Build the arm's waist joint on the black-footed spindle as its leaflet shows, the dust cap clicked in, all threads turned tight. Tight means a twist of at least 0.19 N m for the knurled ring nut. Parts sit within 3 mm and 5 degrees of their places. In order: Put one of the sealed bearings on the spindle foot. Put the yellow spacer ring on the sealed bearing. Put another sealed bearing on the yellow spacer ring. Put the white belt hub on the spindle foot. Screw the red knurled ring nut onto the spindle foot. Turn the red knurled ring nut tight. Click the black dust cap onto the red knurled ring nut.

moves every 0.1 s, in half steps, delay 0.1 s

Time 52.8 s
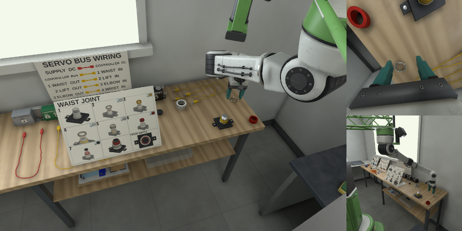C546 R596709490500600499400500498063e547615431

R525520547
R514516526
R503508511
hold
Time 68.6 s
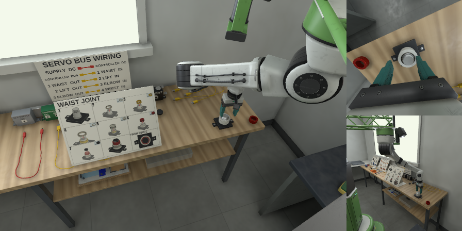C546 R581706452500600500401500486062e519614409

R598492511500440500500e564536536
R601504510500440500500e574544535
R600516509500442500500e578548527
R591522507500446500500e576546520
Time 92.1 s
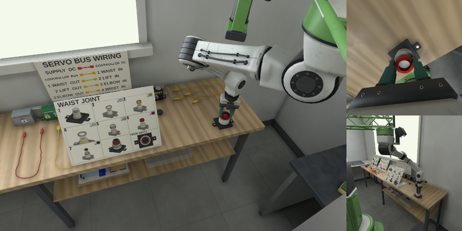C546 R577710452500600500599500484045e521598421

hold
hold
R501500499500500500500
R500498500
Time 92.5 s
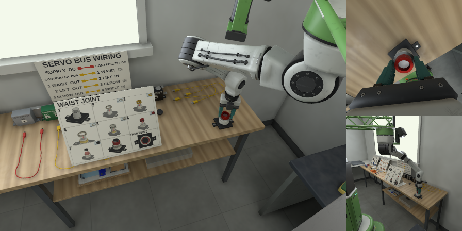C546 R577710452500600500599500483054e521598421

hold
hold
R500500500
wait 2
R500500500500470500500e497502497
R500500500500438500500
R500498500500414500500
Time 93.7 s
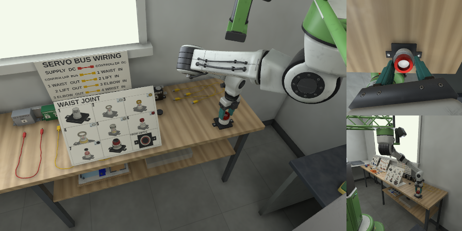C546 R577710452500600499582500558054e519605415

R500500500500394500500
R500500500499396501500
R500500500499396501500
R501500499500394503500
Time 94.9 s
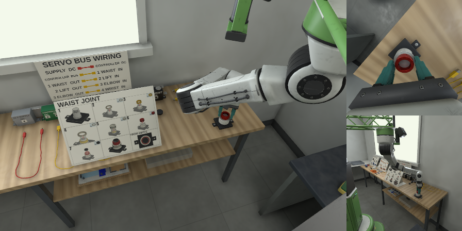C546 R577709452501600499401501517054e521630395

R500500500500396500500
R500500500500396500500e531544466
R500500500499394501500
R500500500499394501500
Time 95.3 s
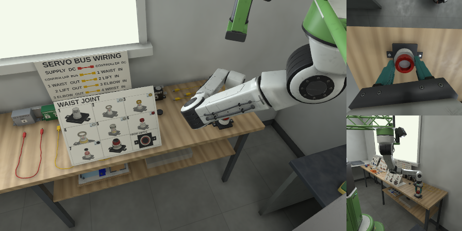C546 R577710452500600500418500443054e527640386

R501500499500394500500
R501500499501394501500e546542467
R500500500501396501500
R500498500500408500500
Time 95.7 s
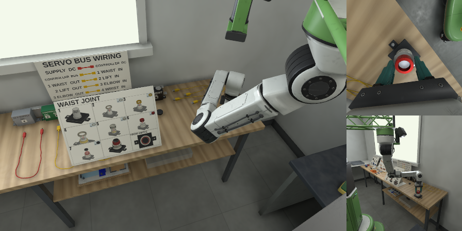C546 R577710452500600500483500401054e536649379

R500498500499426501500
R500500500499456501500
Re504502498
hold
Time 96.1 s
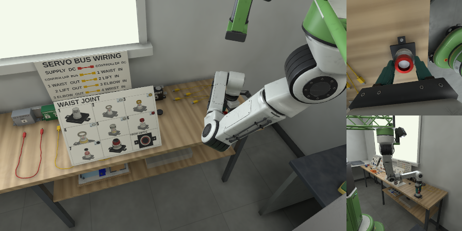C546 R577710452500600499537499407054e546656375

R500500500501502501460
R500500500500500500460
R500498500500500500460
hold
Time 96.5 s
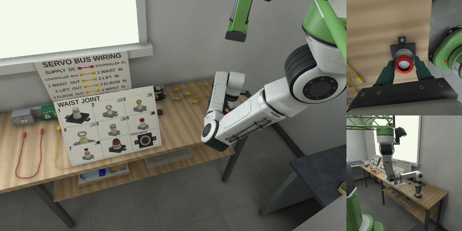C546 R577710452500600499537499407054e545655375

hold
R499500499500500500460
R499500499500500500490
R499500499500500500490
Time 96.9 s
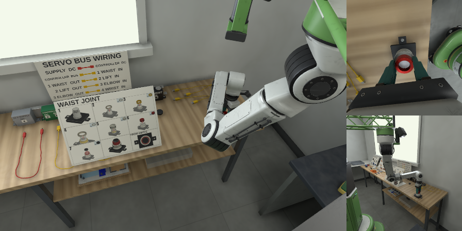C546 R577710452500600500537500407045e545655375

R500500497500500500490
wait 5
R499500499500532500500
R500500500500566500500
R500500500500592500500e446464527
R500500500500604500500
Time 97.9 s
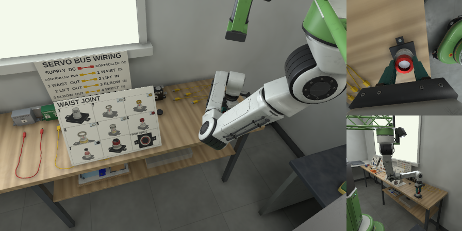C546 R577710452500600500515500401045e542653376

R500500500500610500500
R500500500500612500500e448450539
R500500500500614500500
R500500500500612500500
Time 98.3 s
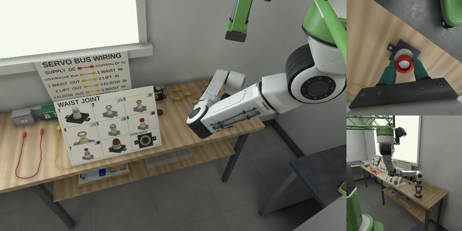C546 R577710452500600500441500420045e530644383

R501500501500612500500
R501500501500612500500e468446544
R501500501501612499500
R501500501501612499500
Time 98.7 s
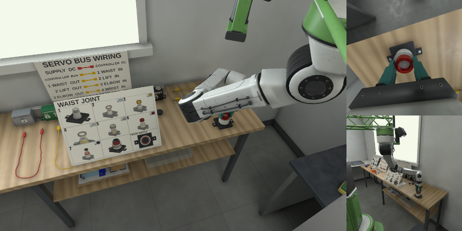C546 R577710451500600499401500489045e522633392

R501500501500612500500
R503500503501612499500
R503500503501612499500e489450542
R504500501501612499500
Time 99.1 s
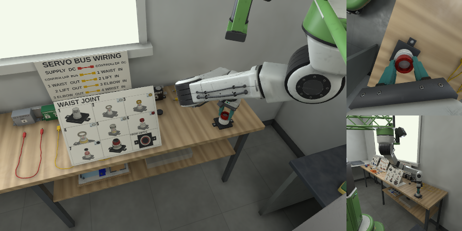C546 R577710452500600499424500565045e519623400

R503500500500612500500
R503500500500612500500
R503500500501612499500
R503500500500612500500
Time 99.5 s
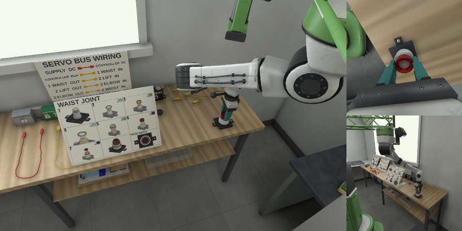C546 R577710452500600500497500600045e518613408

R503500500500612500500
R503500500500612497500e507460534
R503500500499610499500
R503500500500608500500
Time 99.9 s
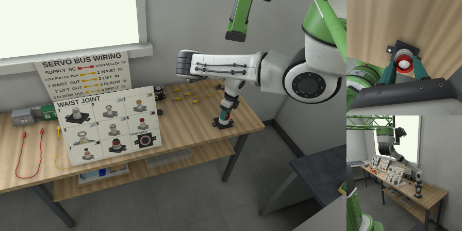C546 R577710452500600500571500570045e519605415

R503500500500598500500
R503500500500582500510
R503500500500552500508
hold
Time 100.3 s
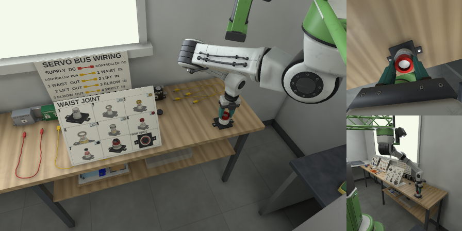C546 R577710452500600500600500509046e521600420

hold
hold
hold
hold
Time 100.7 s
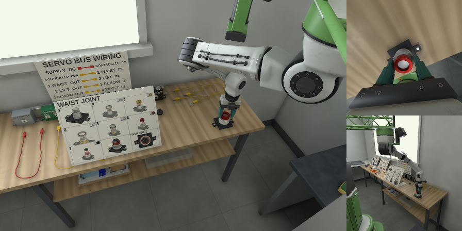C546 R577710452500600500600500499053e521599420

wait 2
R497498500500494500500
R497498500500488500500
R499500499500478500500
R500500500500470500500
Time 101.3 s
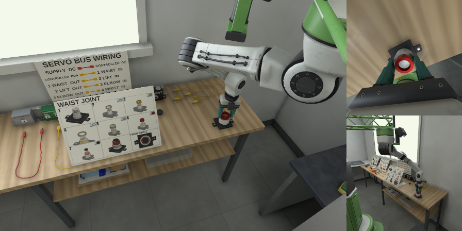C546 R577710452500600500600500504053e521600420

R500498500500466500500e497504494
R500498500500468500500
R500500500500480500500
hold
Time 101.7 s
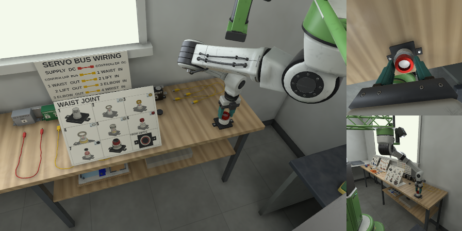C546 R577710452500600499596500526053e520601419

hold
R501500499500500500460
R501500499500500500460
R500500500500500500460
R500498500500500500460
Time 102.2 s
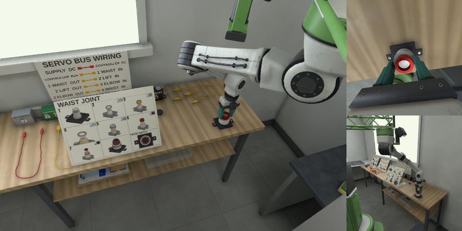C546 R577710452500600499596500530050e520601418

R500498500500500500490
R500498500500500500490
R500498500500500500490
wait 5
R500498500500518500500
R500498500500534500500
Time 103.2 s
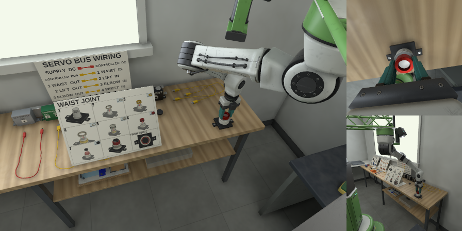C546 R577710452500600499596500530045e520601418

R500498500500544500500
R501498499500546500500
R500498497500546500500
R500498500500542500500
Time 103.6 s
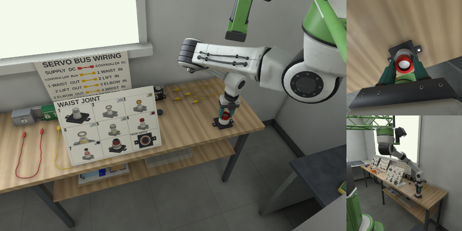C546 R577710452500600500600500505045e521600420

R500500500500526500500
hold
hold
R500500500500504500515
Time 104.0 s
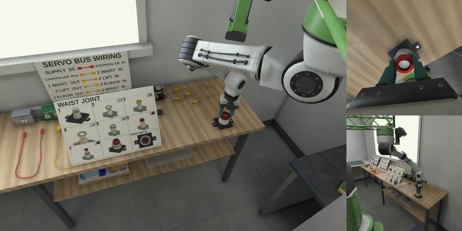C546 R577710452500600500599500487044e521598421

hold
hold
hold
hold
hold
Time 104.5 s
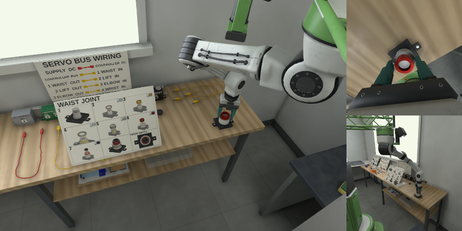C546 R577710452500600500599500485059e521598421

hold
hold
R500480500500500500495
R497462503500494500500e490470502
R487466520501476499500e489476498
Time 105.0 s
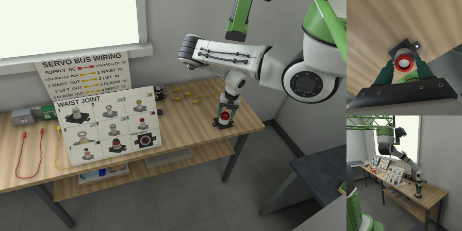C546 R577707452500600500599500485059e521597421

R478480539503458500500
R469488553503442500500
R463490556503434500500
R450494555504432501500
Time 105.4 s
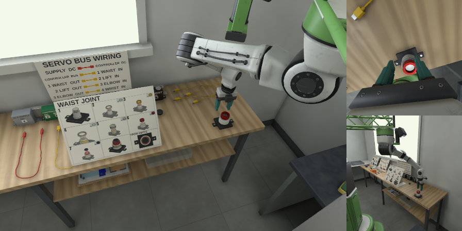C546 R571703461500600501598500519054e519595420

R436498550504434504500
R414502538506436505500e483502480
R398506526506440505500e477498474
R390512514506448505500e473504465
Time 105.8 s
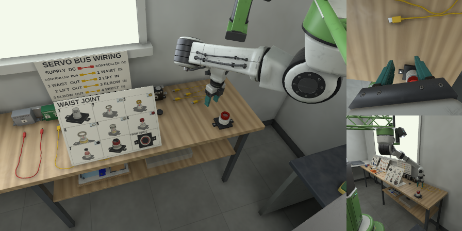C546 R556703470496600504577501563054e516597416

R388514504506456505500e471506460
R387514497506462508500e474504463
R386516494506462511500e480504468
R386514494508458515500e485500475
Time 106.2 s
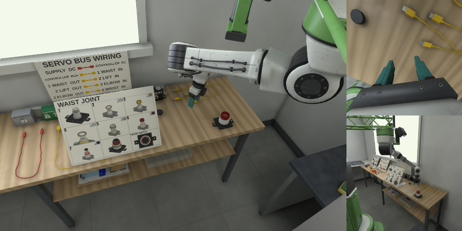C546 R532706471490599506553501585054e511597409

R385510493509456519500e489498485
R385508487506452517500e492504488
R387508484502450513500
R396510484500452508500
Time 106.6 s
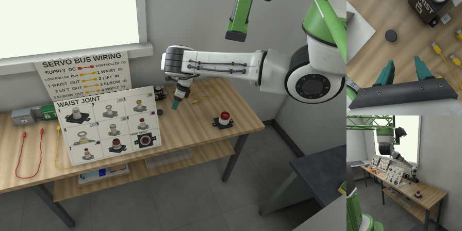C546 R507709469476597505521500598054e508598405

R409510488500458506500
R436512490500470503500
R463512493500482503500
R486508498
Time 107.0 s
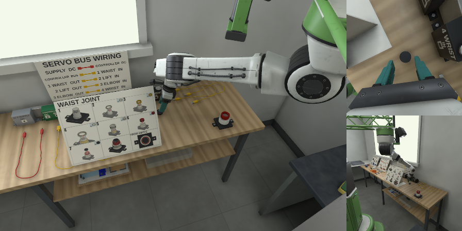C546 R490711467473596497494501600054e509603403

hold
hold
hold
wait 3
R499512501
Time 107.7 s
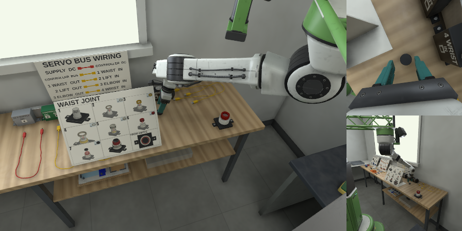C546 R489712466472596497492501600054e510604403

R497524503
R499532504
R500532503500500500475
R501526501
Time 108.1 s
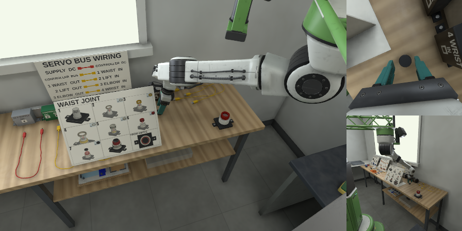C546 R488716467472596497492501600054e513608405

R500518500
R500510500
R500504500
hold
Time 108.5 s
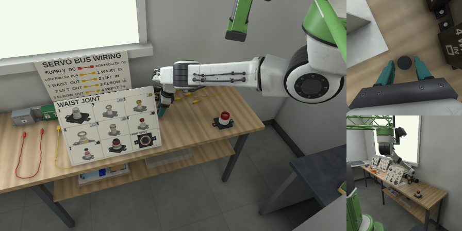C546 R489721467473596497492501600048e515612406

R500498500500500500461
hold
hold
hold
R500480500
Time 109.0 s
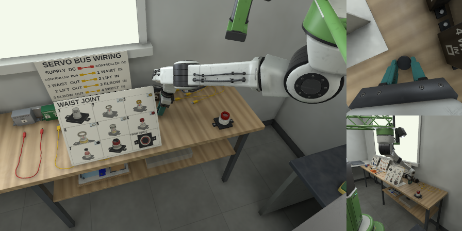C546 R489721467472596497492501600036e515612406

R500460500500498500500e477464493
R506452505500494500500e480458501
R518454513500486500500
R538464526500468500500
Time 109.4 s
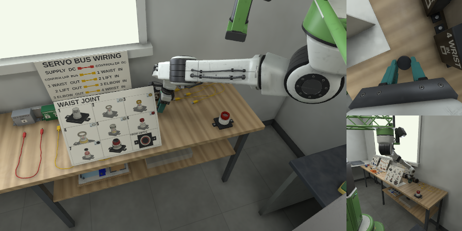C546 R489714468472596497490500600036e512606405

R557474538500450500500
R572480549500442500500
R579480550500438500500
R587482541500436500500
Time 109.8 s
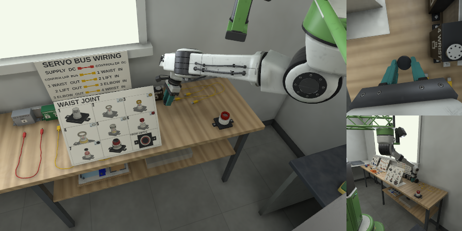C546 R500708475475596488459500591036e518605414

R595486529500436500500e552504550
R603490512500438500500e537500534
R606494496500442500500e519500517
R608498479500446500500e503500503
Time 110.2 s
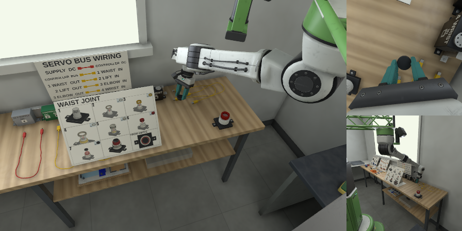C546 R520705482483596478422500563036e528605424

R605496468500450500500e491502492
R603492461499452499500e487496488
R600486458499450499500
R597480453499450499500
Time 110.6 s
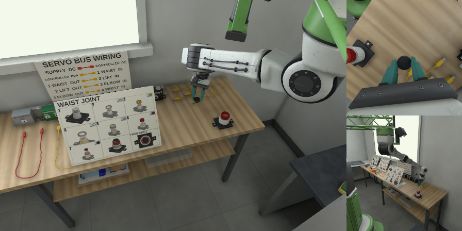C546 R543704476492596473404500529036e528605423

R592478446500454500500
R588484439500468500500e478498480
R582492434499480499500e485498487
R573500434
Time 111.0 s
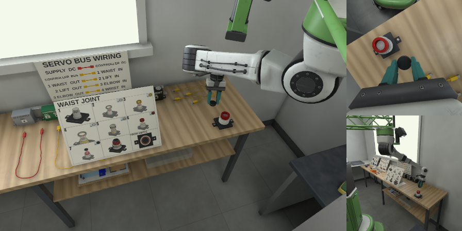C546 R563700465500596472400499498036e523605420

R562506440
R543512458
R524512476
R511506491
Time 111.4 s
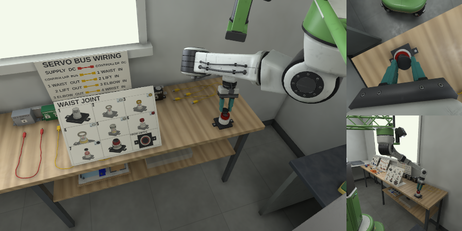C546 R576701453501596472400500494036e523607418

hold
R500500500
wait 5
R500500500
R497504500
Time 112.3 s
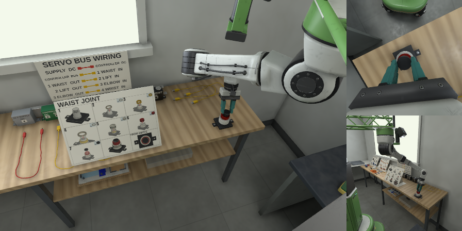C546 R577702452502596472400500494036e523607418

R499508499
R499510499
R500512500
R500512500
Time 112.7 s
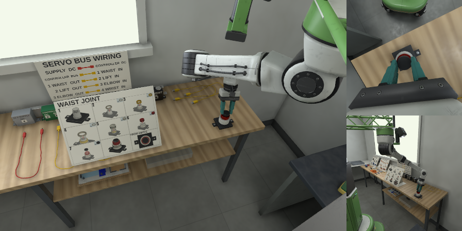C546 R577704452502596471400500494036e523608418

R501506499
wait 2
R500508500
R500512500
R500516500
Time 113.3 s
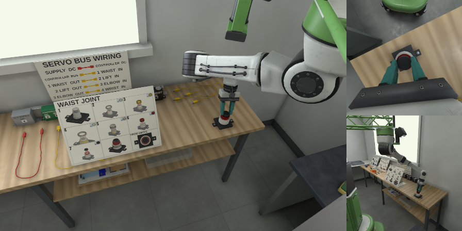C546 R577705452502596471400500494036e524609418

R501518499
R501518499503500500500
hold
R501512499
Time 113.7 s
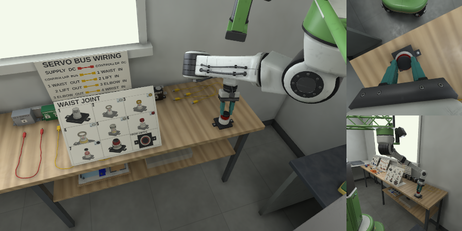C546 R577705452502596471400500495036e524610418

R501504499e499496501
R501498499
R501494499
hold
